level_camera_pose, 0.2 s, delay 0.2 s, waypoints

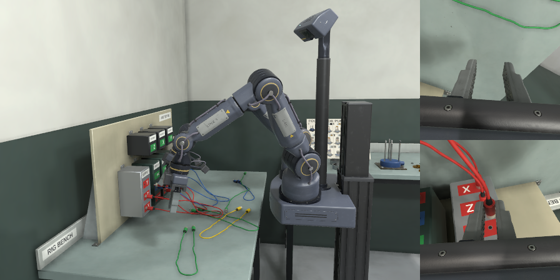R -199 393 1356, -51 85 -10, -13 -19 -97, 13. L -134 412 1121, -21 98 -5, 23 0 -97, 34. Base. Camera 574, 0 16 99, 100 2 0
R450598589449585490487481403013 L467603530479598495523500403034 B500500500

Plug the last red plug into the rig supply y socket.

R446599590447585492482480404000 L467603530479598495522500403034
